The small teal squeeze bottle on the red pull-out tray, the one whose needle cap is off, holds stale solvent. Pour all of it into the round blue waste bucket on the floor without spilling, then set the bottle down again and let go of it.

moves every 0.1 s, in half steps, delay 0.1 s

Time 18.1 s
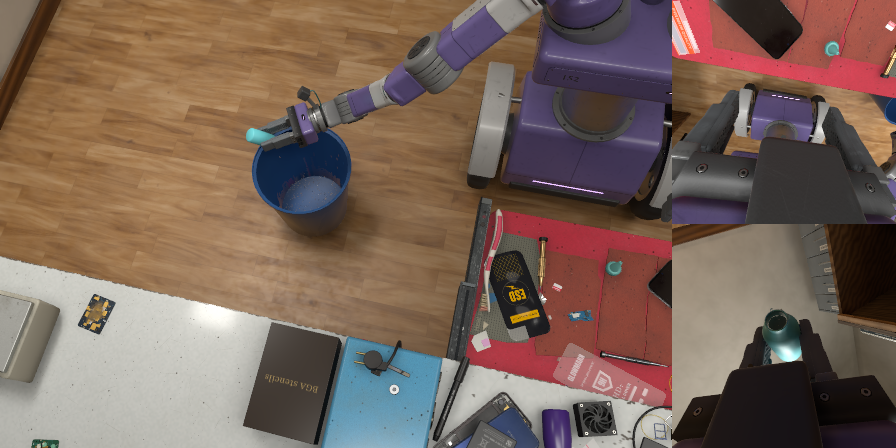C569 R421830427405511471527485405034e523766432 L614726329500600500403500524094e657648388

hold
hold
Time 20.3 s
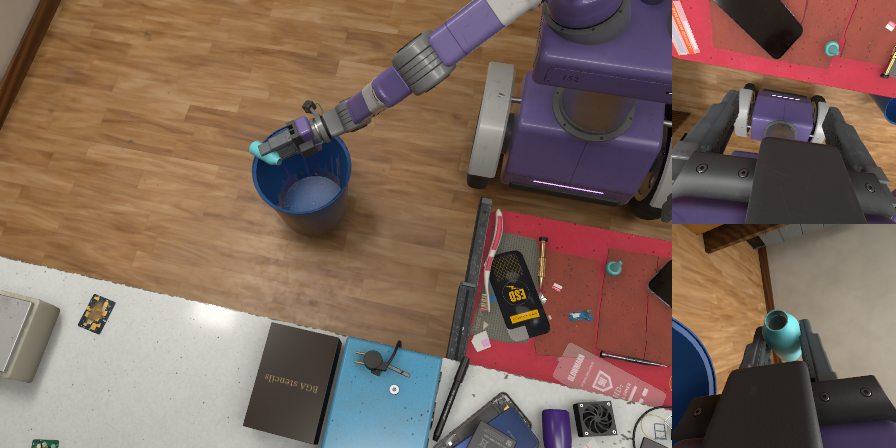C569 R426823411408519466478402504034e517750421 L614726329500600500403500524094e657648388

R540452412483498479500
R542450414481498479500
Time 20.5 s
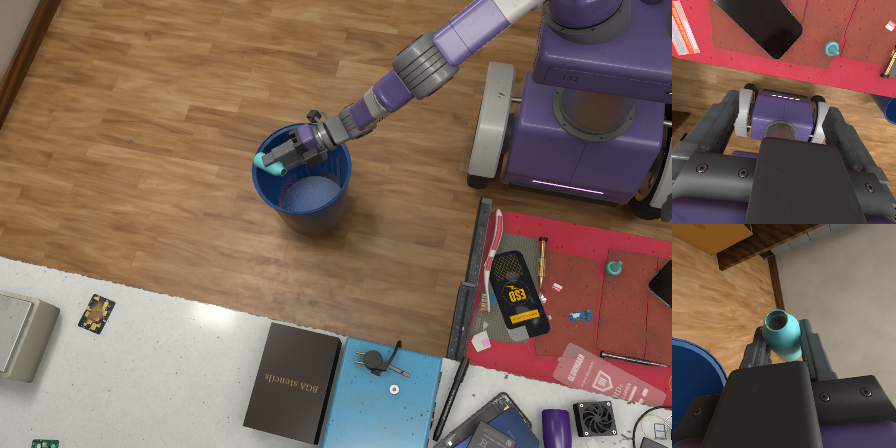C569 R430818401410524464470405510034e517740413 L614726329500600500403500524094e657648388

R545450418481498479500
R549450420481500481500
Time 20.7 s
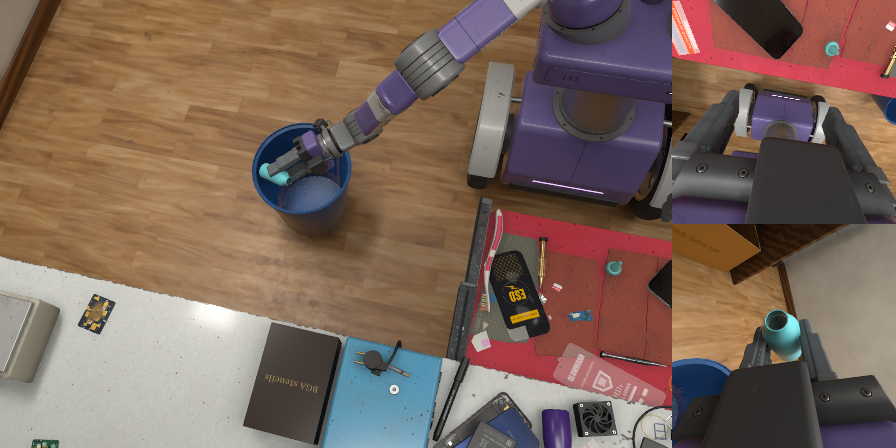C569 R435813392412529462463409517034e518731407 L614726329500600500403500524094e657648388

R551448422481500481500
R551446422483500479500
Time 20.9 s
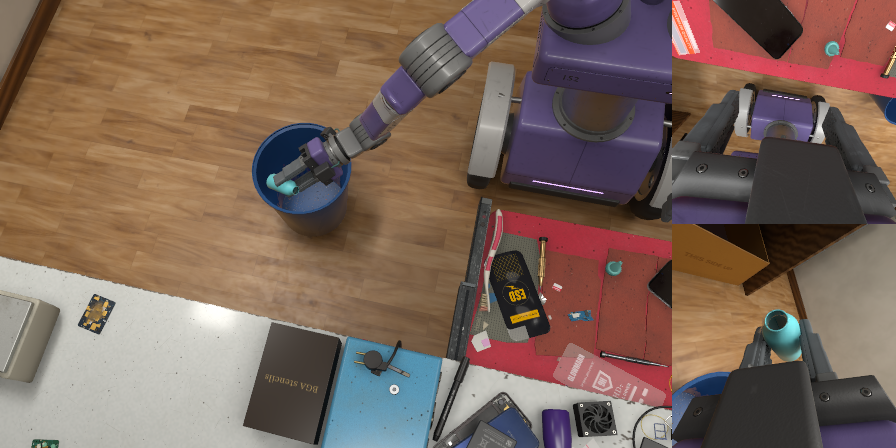C569 R440807383414532460456413523034e520721402 L614726329500600500403500524094e657648388

R551444424483502479500
R553444426481502481500
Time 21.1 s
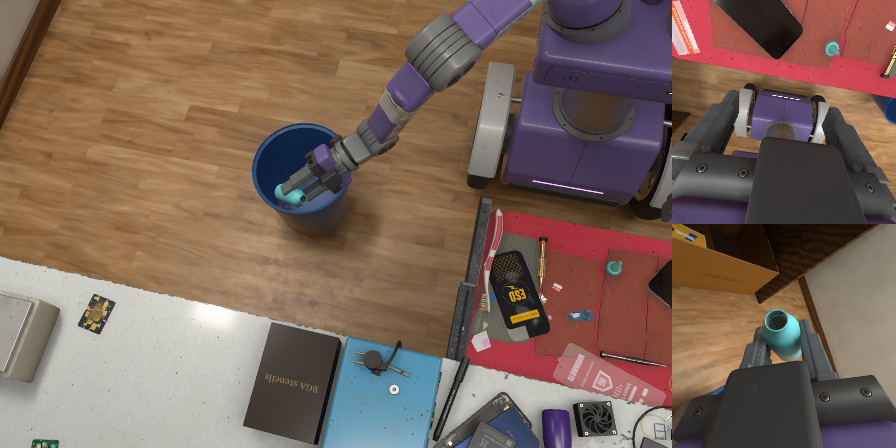C569 R446801375417537458449419529034e522712399 L614726329500600500403500524094e657648388

R555446428481502481500
R557444430481502479500
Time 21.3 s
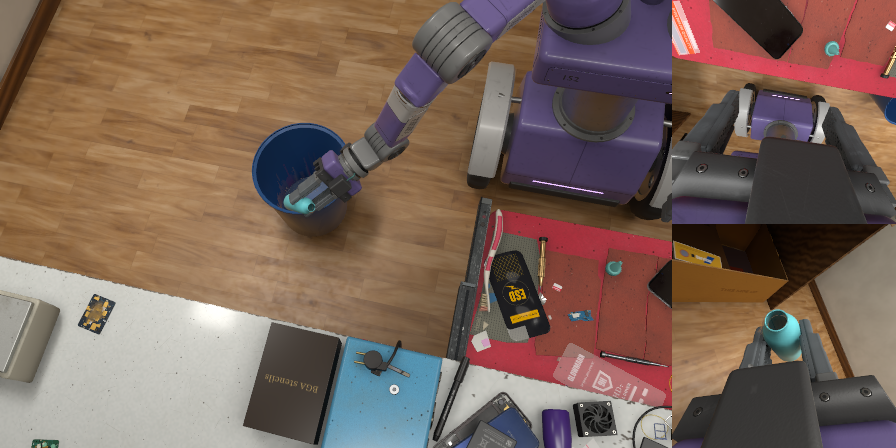C569 R452795367419539456444425535034e525703397 L614726329500600500403500524094e657648388

R557442432481502479500
R557442432483500479500
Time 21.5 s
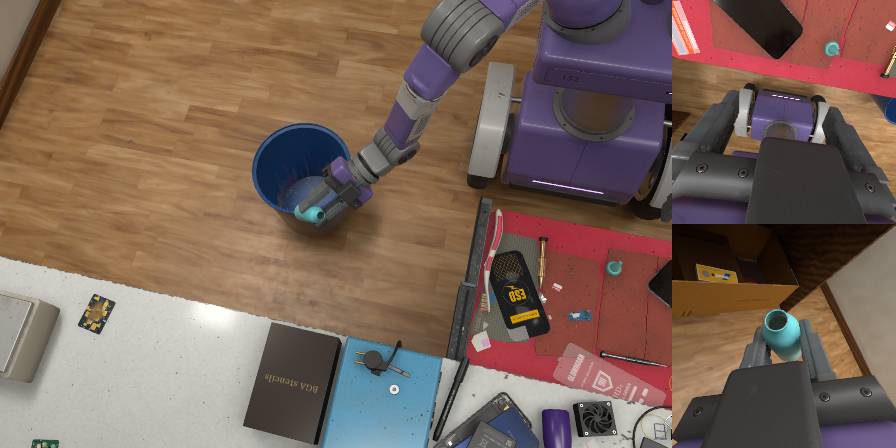C569 R458789359422543454438433541034e528695397 L614726329500600500403500524094e657648388

R557442432483500479500
R557440434483502479500
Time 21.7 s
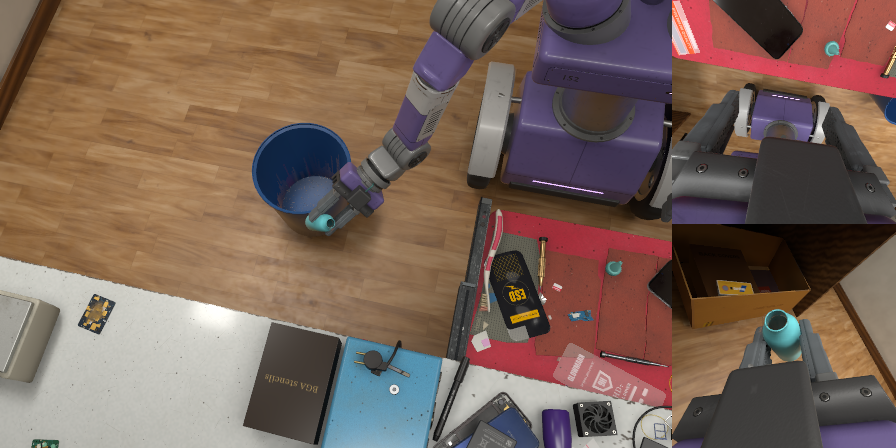C569 R465782351426546451433441545034e531688397 L614726329500600500403500524094e657648388

R557438434483502477500
R557436434483500477500
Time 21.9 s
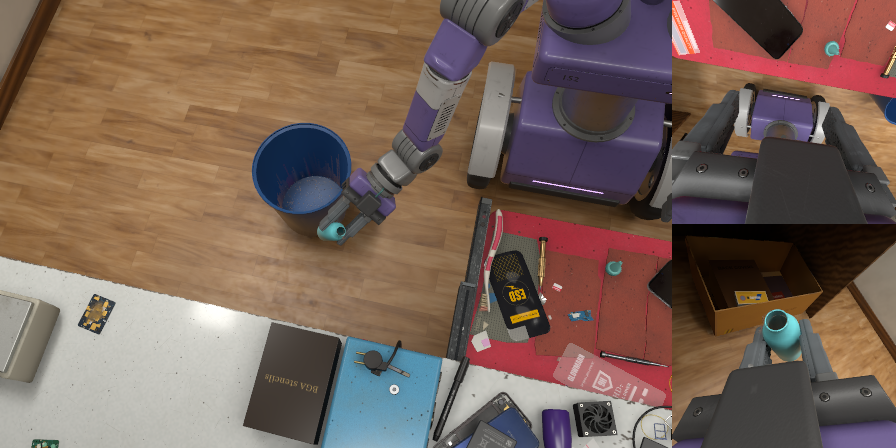C569 R471776344429549448429449549034e534681398 L614726329500600500403500524094e657648388

R557436436483498477500
R561436435483496477500
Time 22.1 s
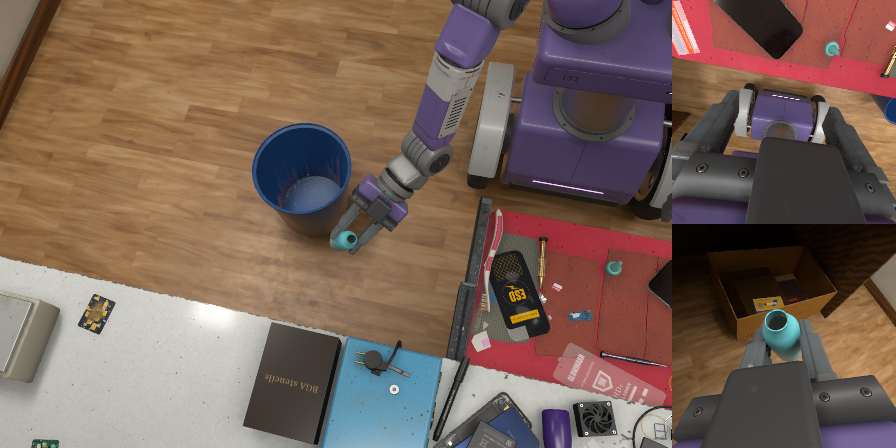C569 R478768337434551445425459552034e537675400 L614726329500600500403500524094e657648388

R561436437485494477500
R565438437485492477500
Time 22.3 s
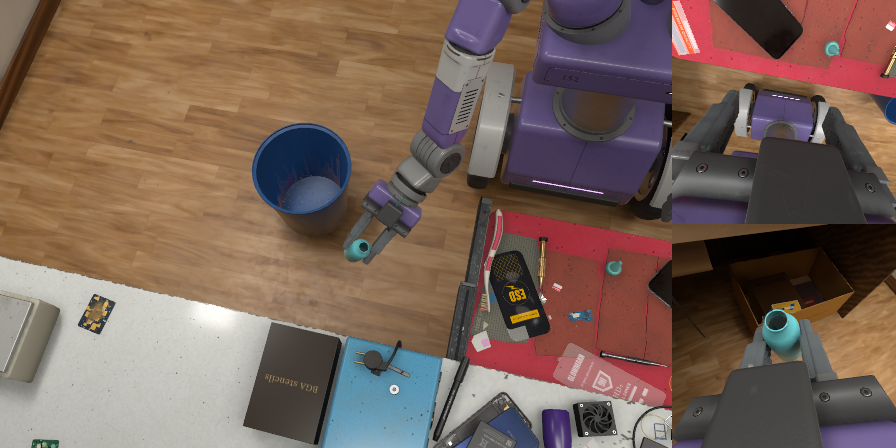C569 R484761330440553441421469553034e539669402 L614726329500600500403500524094e657648388

R567440437487490479500
R573446437489488480500
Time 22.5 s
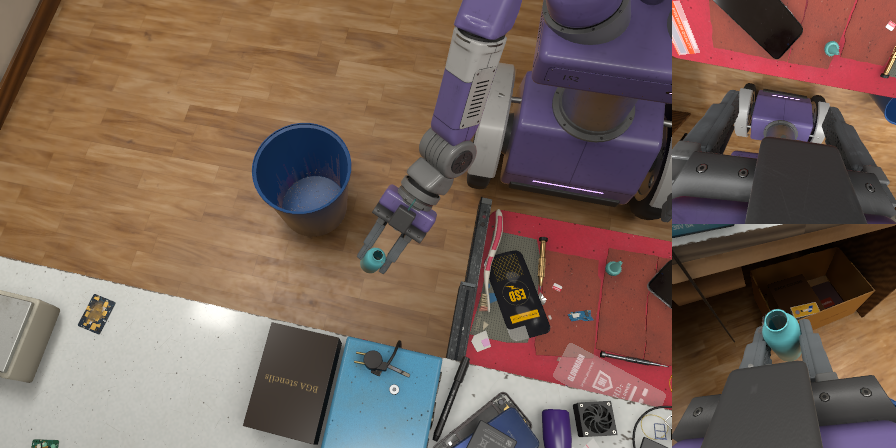C569 R492755323446555436417479552034e542665404 L614726329500600500403500524094e657648388

R579454437491486482500
R582464439493484484500
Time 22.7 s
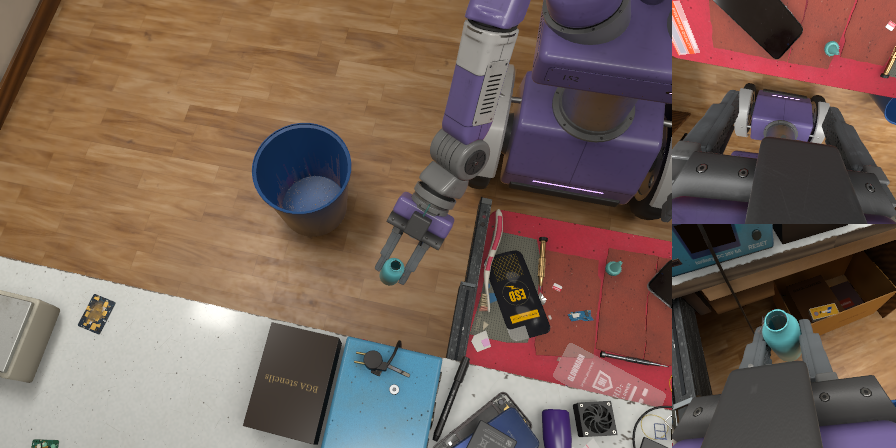C569 R500749316453556432413487548034e544662405 L614726329500600500403500524094e657648388

R585472436494484488500
R587482434496484492500
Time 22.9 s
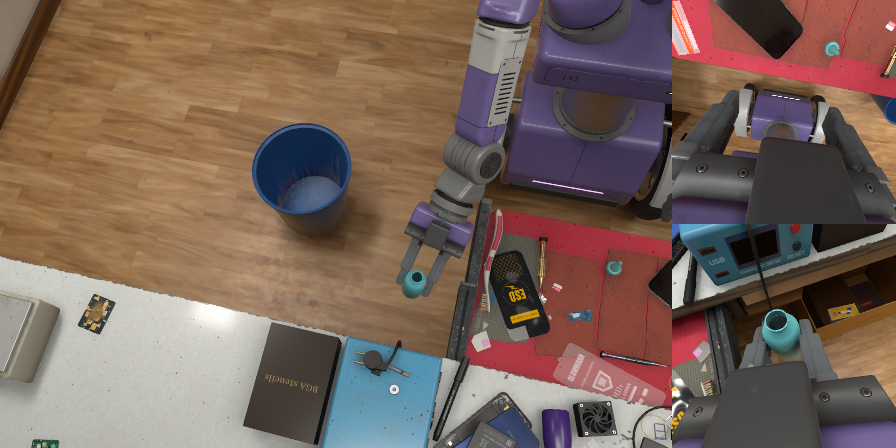C569 R509745309461557428410493543034e547661405 L614726329500600500403500524094e657648388

R589490434498484494500
R587498436498484494500
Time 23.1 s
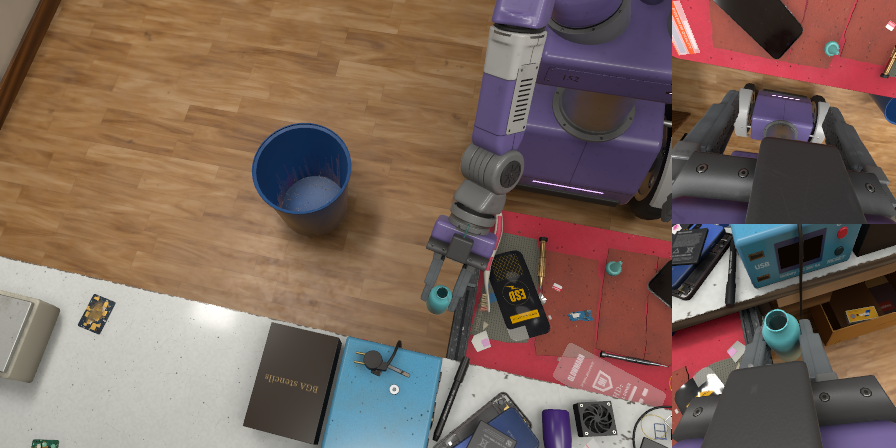C569 R519744302467557425408496538034e550661402 L614726329500600500403500524094e657648388

R585508436500484496500
R577522437500484498500
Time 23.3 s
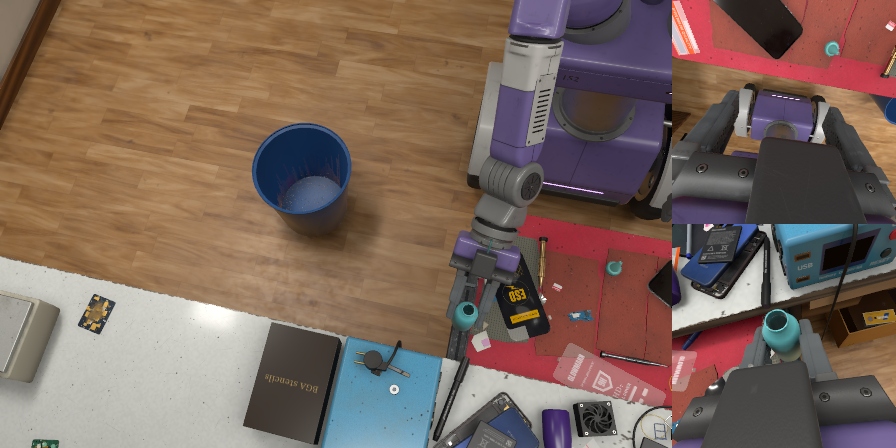C569 R528744295472557423405499533034e554662399 L614726329500600500403500524094e657648388

R568534441500488498500
R544540456500492498500
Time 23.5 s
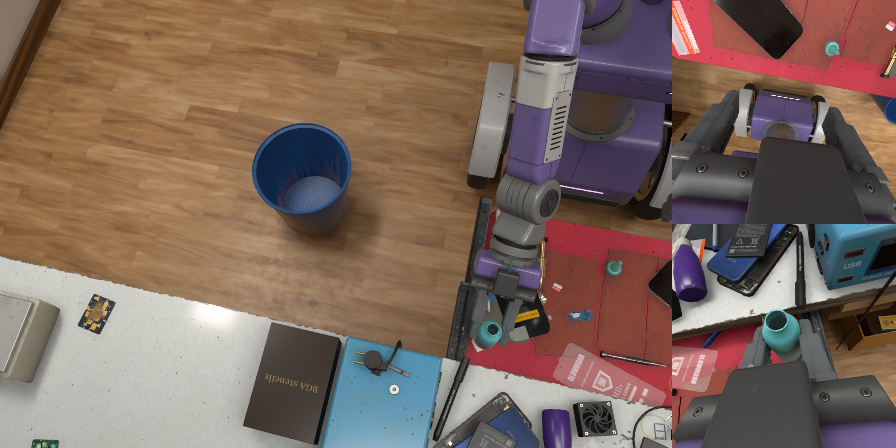C569 R537747288477557421404499527034e557665394 L614726329500600500403500524094e657648388

R525538471498494500500
R507530484
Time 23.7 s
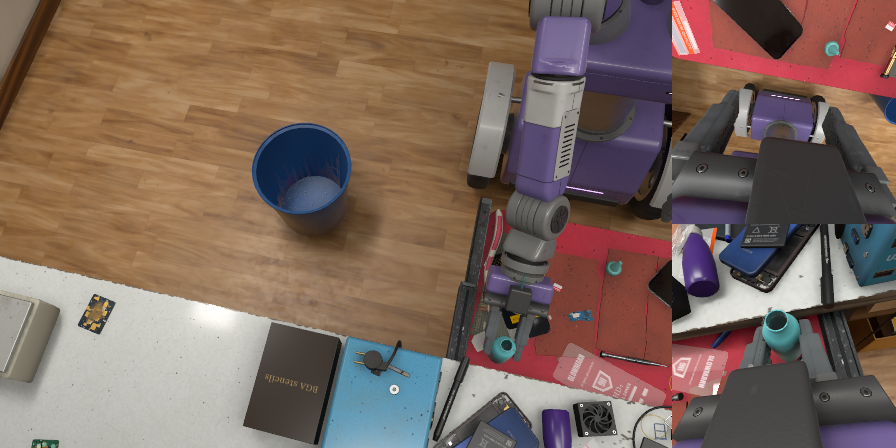C569 R541751284480557421403499525034e559670390 L614726329500600500403500524094e657648388

R502522492
R502510496
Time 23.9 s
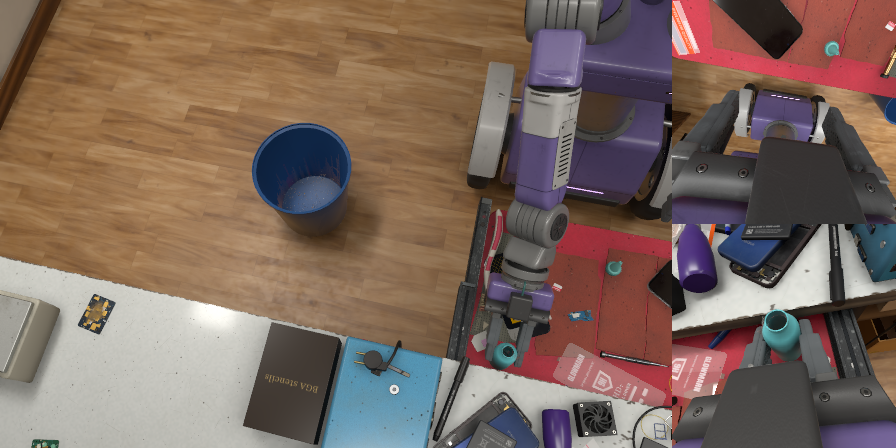C569 R541754282480557420403499524034e559673388 L614726329500600500403500524094e657648388

hold
hold
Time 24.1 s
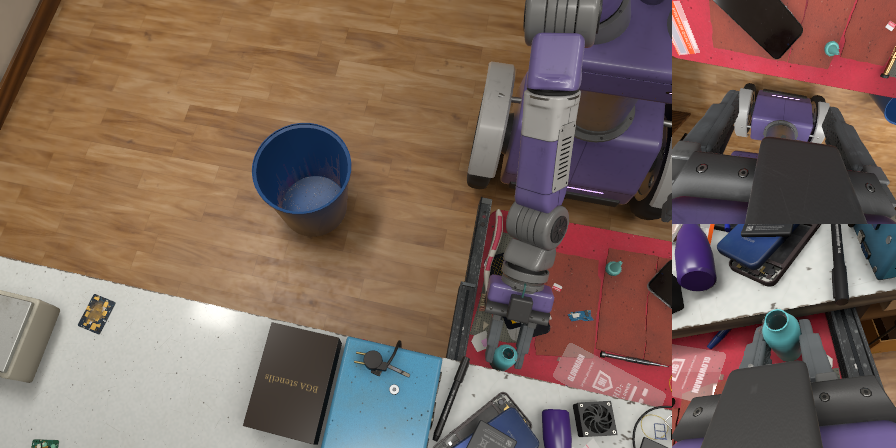C569 R542755282480557420403500524034e558674387 L614726329500600500403500524094e657648388

hold
hold
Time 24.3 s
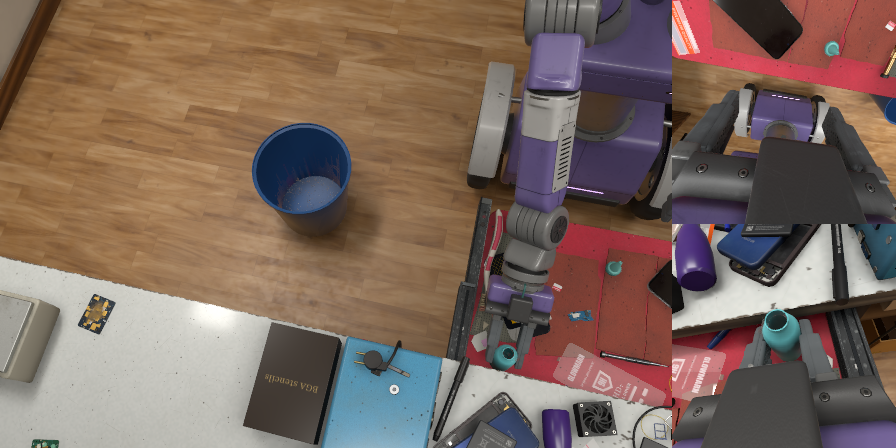C569 R542755282480557420403500524034e558674387 L614726329500600500403500524094e657648388

hold
hold
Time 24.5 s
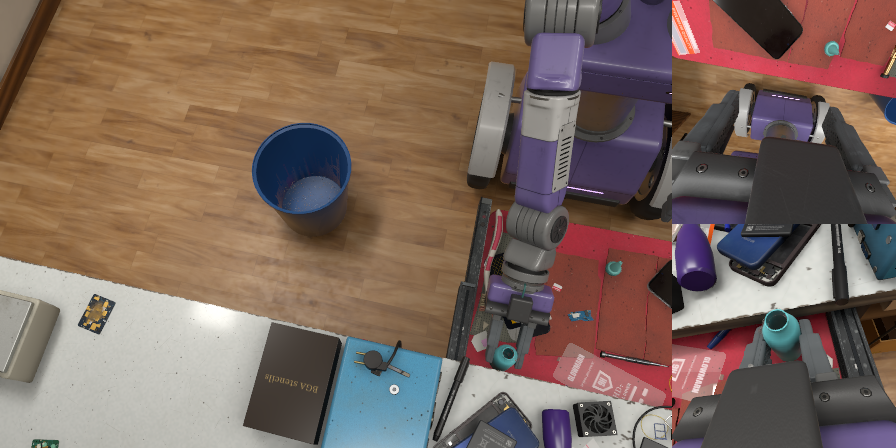C569 R542755282480557420403500524034e558674387 L614726329500600500403500524094e657648388

hold
R498502500500500500531
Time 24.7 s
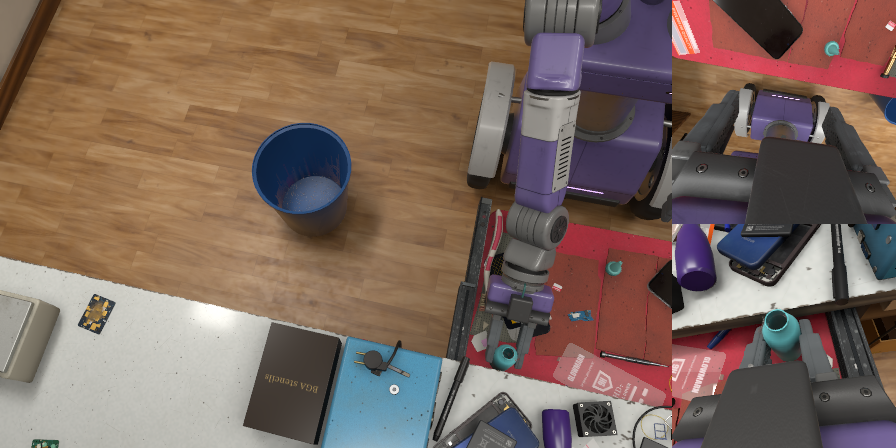C569 R542755282480557420403500524034e558674387 L614726329500600500403500524094e657648388

hold
hold
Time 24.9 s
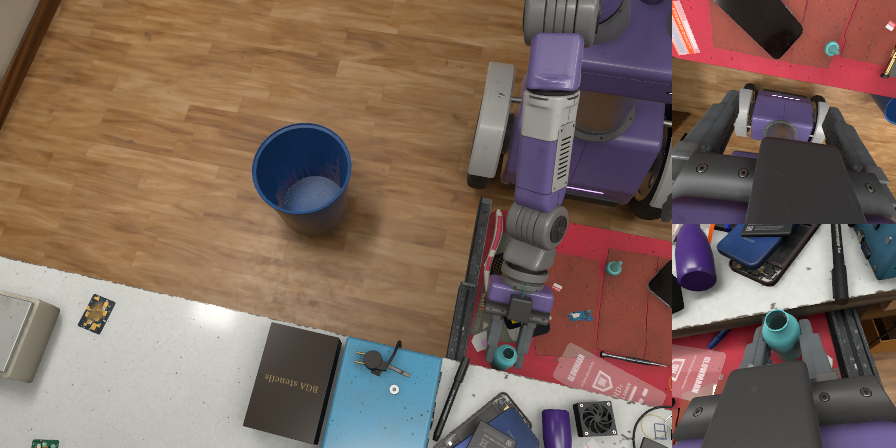C569 R542755282480557420403500524034e558674387 L614726329500600500403500524094e657648388

hold
hold
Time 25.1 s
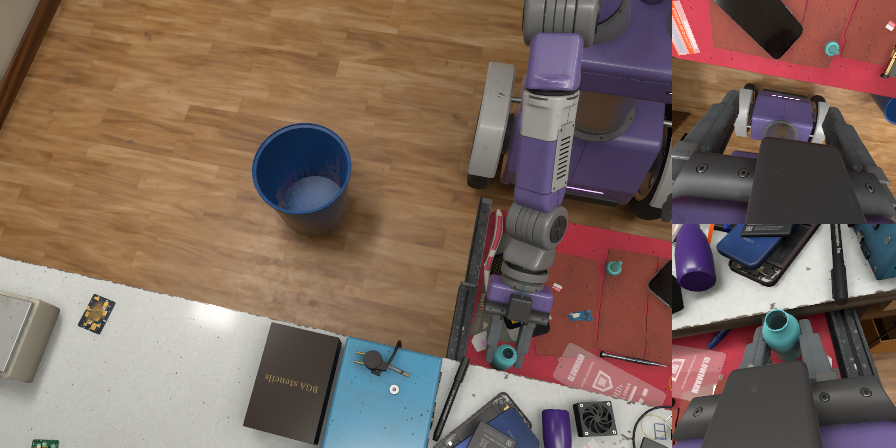C569 R542755282480557420403500524039e558674387 L614726329500600500403500524094e657648388

hold
hold
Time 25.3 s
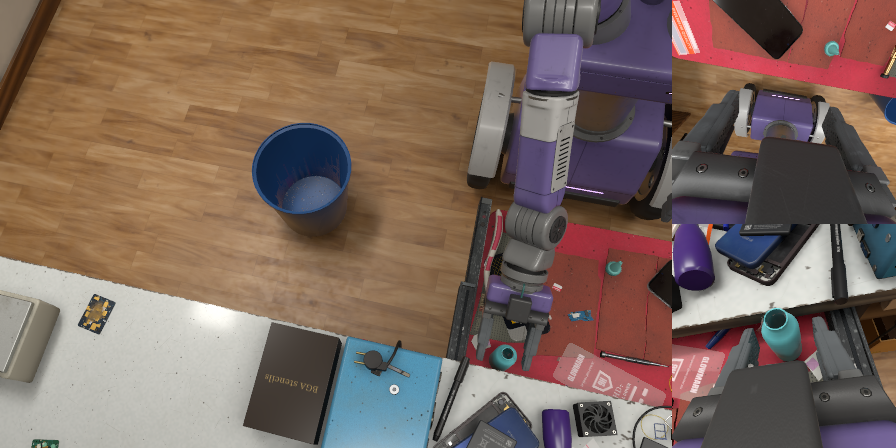C569 R541755282480557420403500524065e558675387 L614726329500600500403500524094e657648388

hold
R502496504
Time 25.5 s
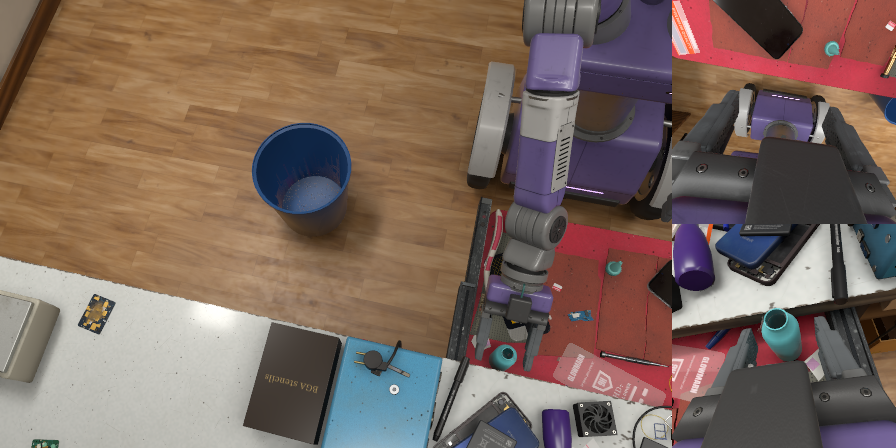C569 R541755282480557420403500524065e558675387 L614726329500600500403500524094e657648388

R504490512
R507480522e493476520
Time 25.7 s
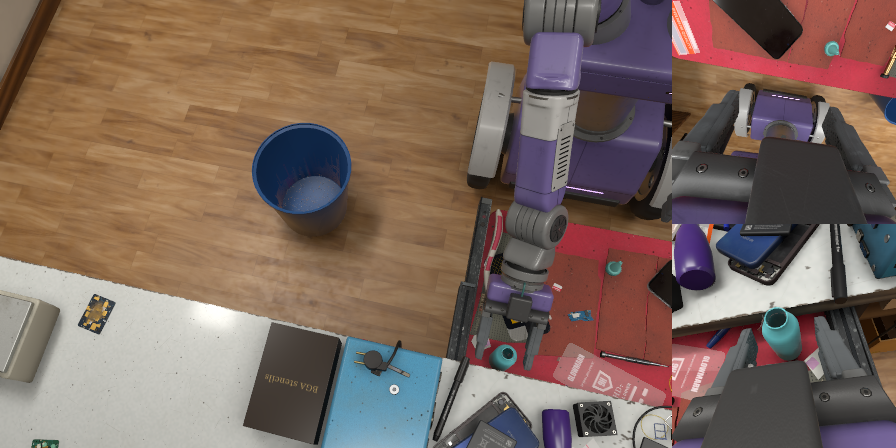C569 R542755283480557420403500524065e558674387 L614726329500600500403500524094e657648388

R510468540e491460532
R512454554e498444546
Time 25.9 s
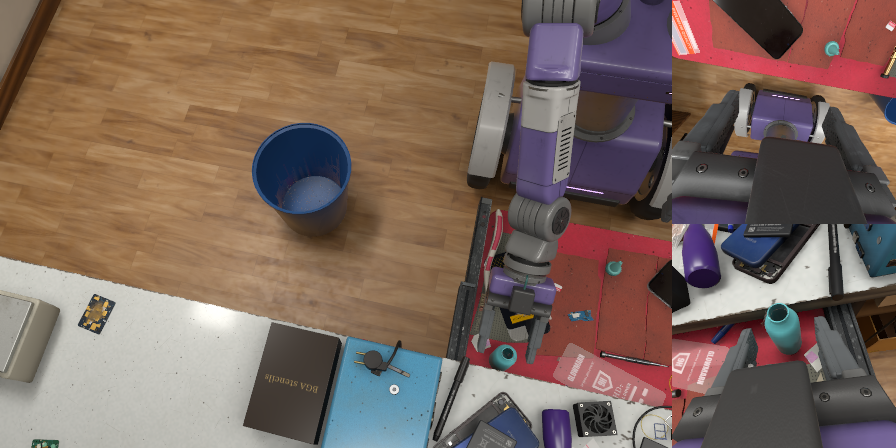C569 R543752286480557420403500524065e557672389 L614726329500600500403500524094e657648388

R516440559e504434556
R514436559e510434560
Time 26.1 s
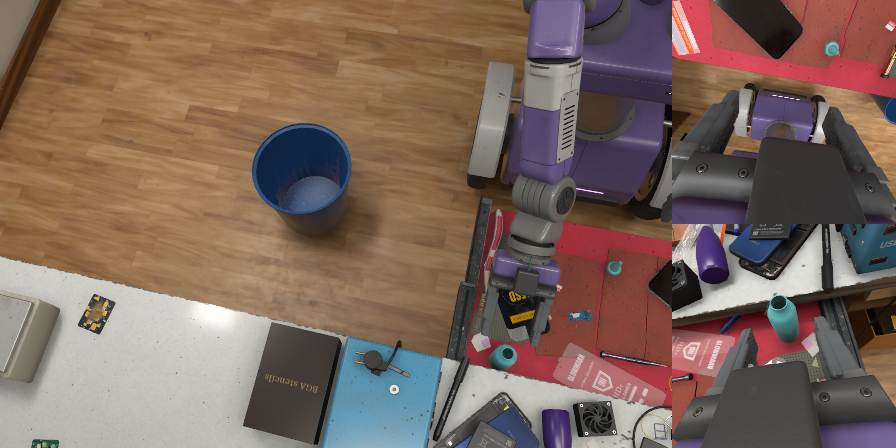C569 R544746292480557420403500524065e557666394 L614726329500600500403500524094e657648388

R512436554e512440558
R512446544e514454549
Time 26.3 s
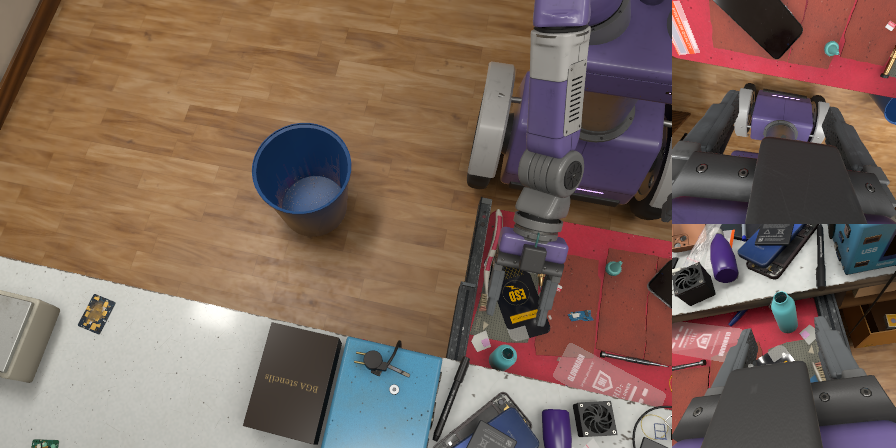C569 R546739298480557420403500524065e558658401 L614725329500600500403500524094e657648388

R507464528e511470536 L500500500
R503480516e507484520
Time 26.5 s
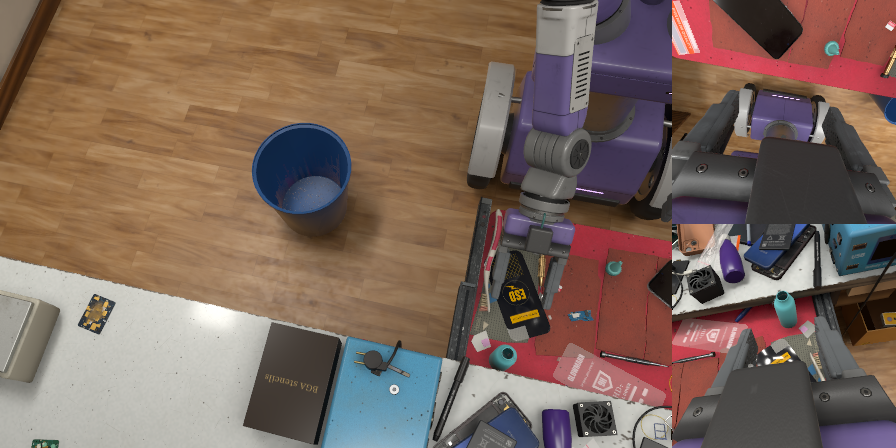C569 R547734303480556420403500524065e559653406 L614726329500600500403500524094e657648388

Re504492508
R500498500
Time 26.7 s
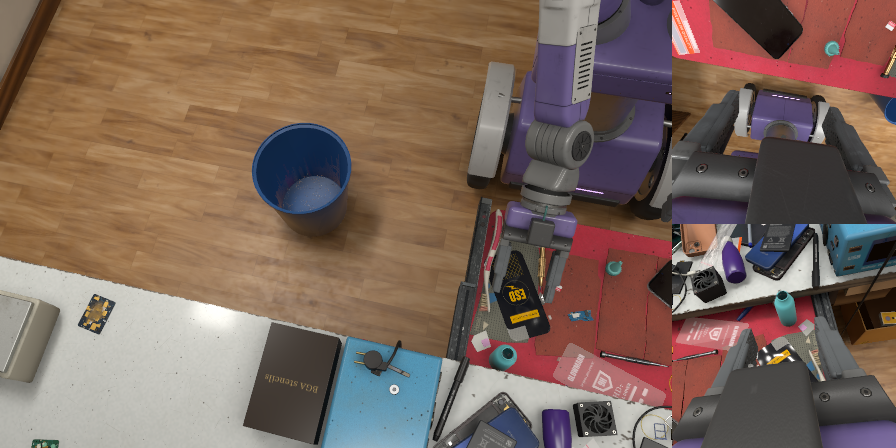C569 R547732304480557420403500524065e560651409 L614725329500600500403500524094e657648388

hold
hold
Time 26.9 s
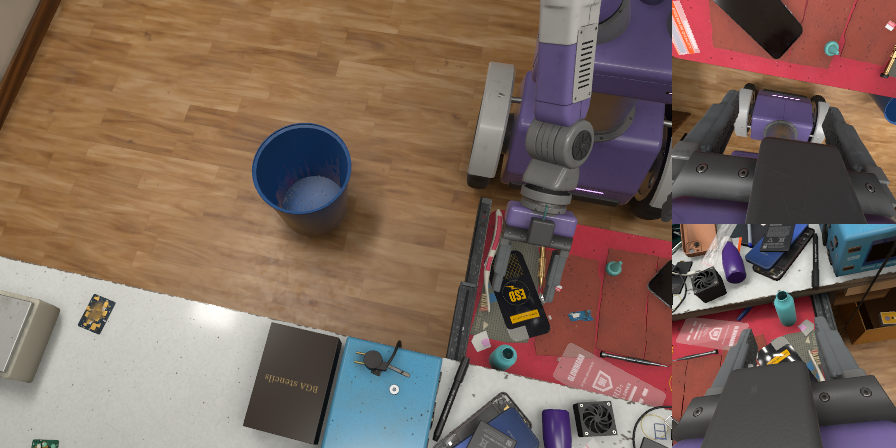C569 R547732304480557420403500524065e560651409 L614725329500600500403500524094e657648388

hold
hold
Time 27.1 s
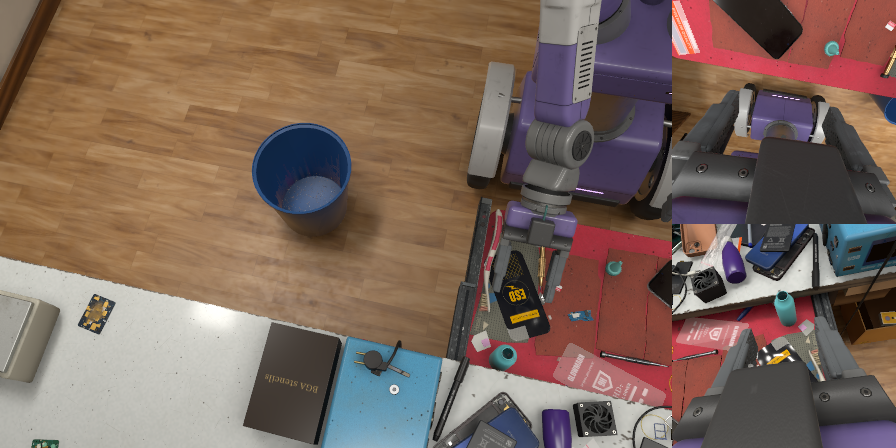C569 R547732304480557420403500524065e560651409 L614725329500600500403500524094e657648388

hold
hold
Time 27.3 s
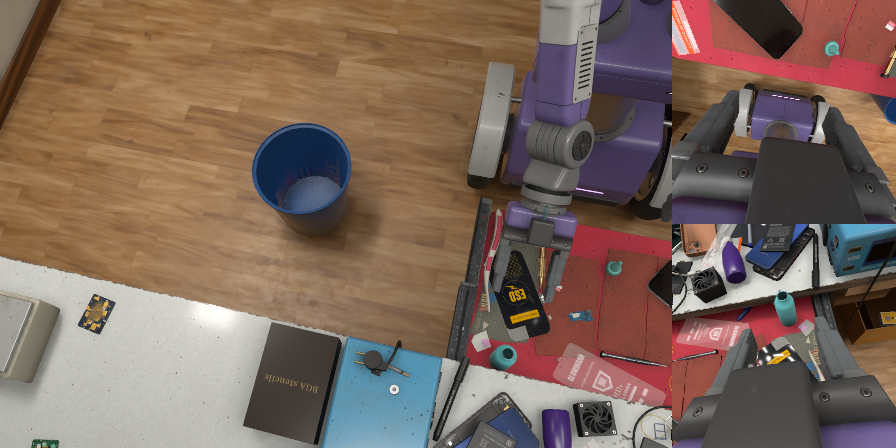C569 R547732304480557420403500524065e560651409 L614726329500600500403500524094e657648388

hold
hold
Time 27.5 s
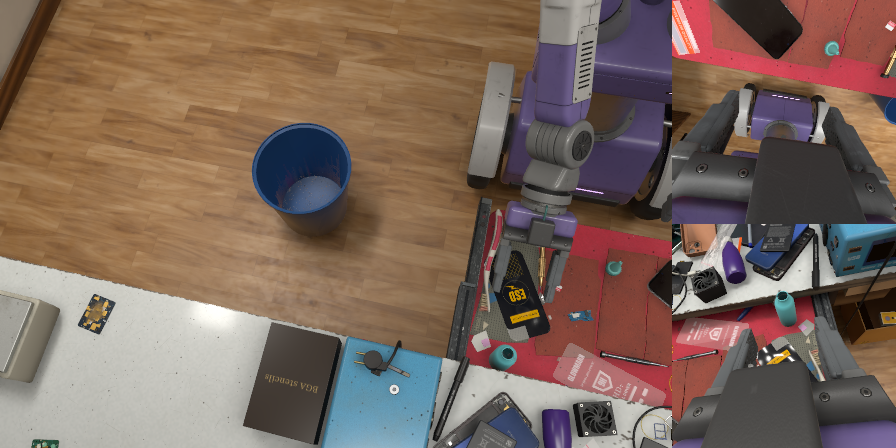C569 R547732304480557420403500524065e560651409 L614725329500600500403500524094e657648388

hold
hold
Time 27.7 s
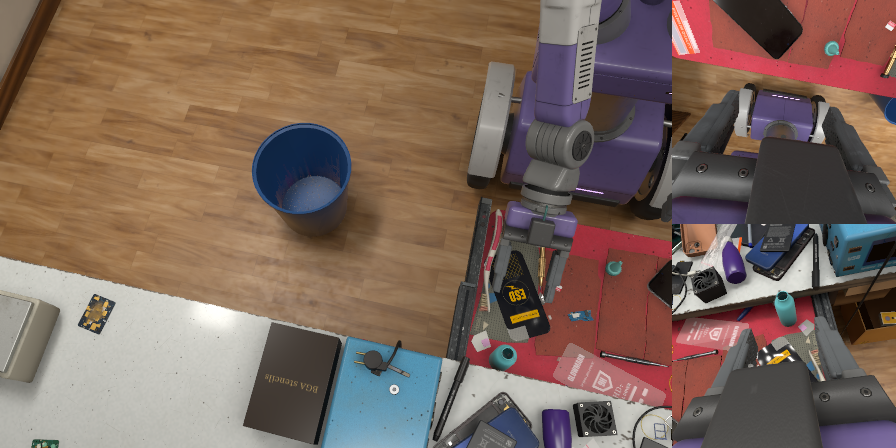C569 R547732304480557420403500524065e560651409 L614725329500600500403500524094e657648388

hold
hold
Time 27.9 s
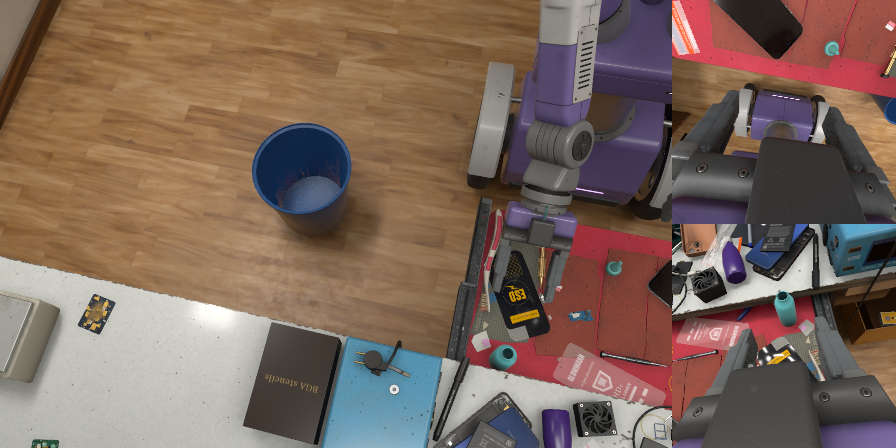C569 R547732304480557420403500524065e560651409 L614725329500600500403500524094e657648388

hold
hold
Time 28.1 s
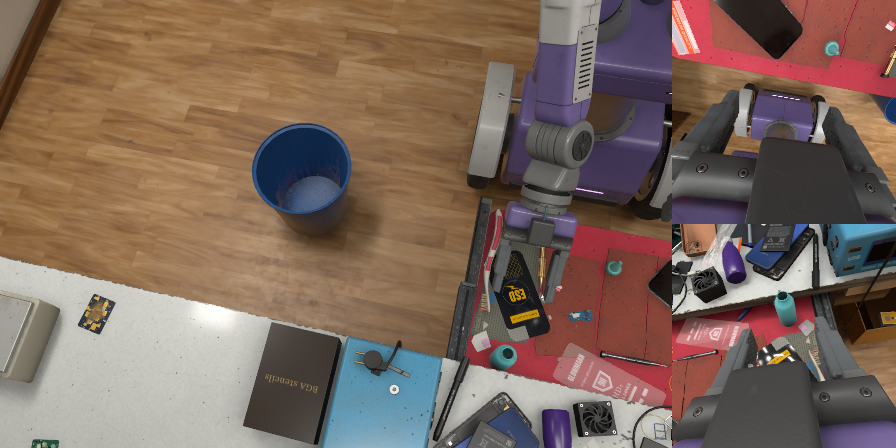C569 R547732304480557420403500524065e560651409 L614725329500600500403500524094e657648388

hold
hold
